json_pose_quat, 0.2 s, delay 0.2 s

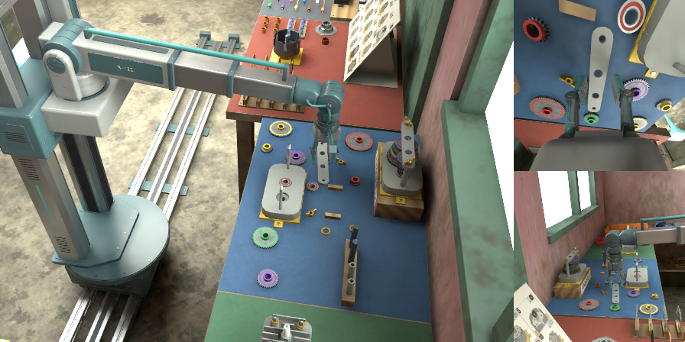R 793 -41 40, 0 0 -100, -97 -26 0, 42. Camera 788 -1183 1134, -12 69 -72, 99 17 0
{"arm": {"position": [0.793, -0.041, 0.040], "rotation": [0.001, 0.794, -0.608, -0.001], "gripper": 0.042}}

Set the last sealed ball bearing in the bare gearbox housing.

{"arm": {"position": [0.784, -0.084, 0.070], "rotation": [0.001, 0.949, -0.315, 0.000], "gripper": 0.050}}
